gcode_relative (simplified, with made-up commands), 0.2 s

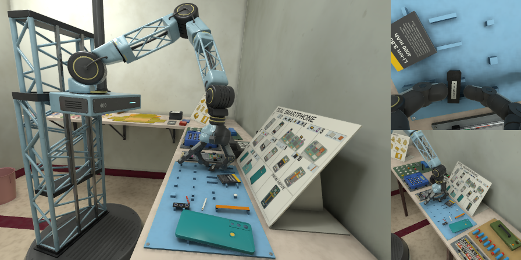R 643 -14 13, -2 0 -100, -100 3 2, 23, tips 0 -25 158, 30 124 157, 0 22 160, -30 123 158. Camera 740 -684 314, -25 94 -22, 96 27 6

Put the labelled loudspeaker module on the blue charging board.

G91 G1 X-3.4 Y0.2 Z-0.3 A0.0 B0.0 C0.0 S23.7
